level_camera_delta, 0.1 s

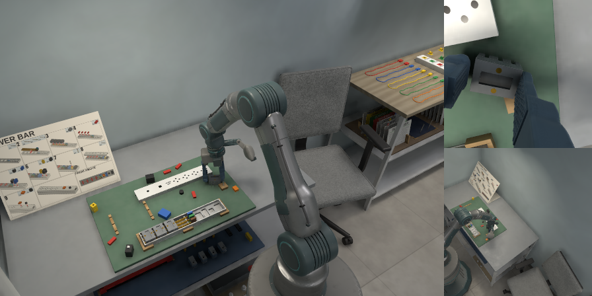R 7 1019 1037, 13 99 1, 99 -13 5, 52. Base. Camera 1862, 1 64 77, 100 -1 0

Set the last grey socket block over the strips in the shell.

R500500500500500500487 B500500500
